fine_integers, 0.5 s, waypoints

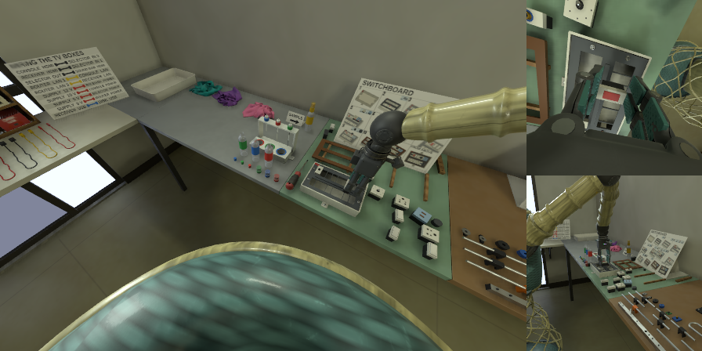R 575 -171 104, 0 -3 -100, -97 25 -1, 43. Base. Camera 122 23 602, 60 20 -77, 31 -95 0
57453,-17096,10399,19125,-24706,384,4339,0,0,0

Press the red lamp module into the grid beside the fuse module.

64511,-9160,11202,19146,-24717,603,3372,0,0,0
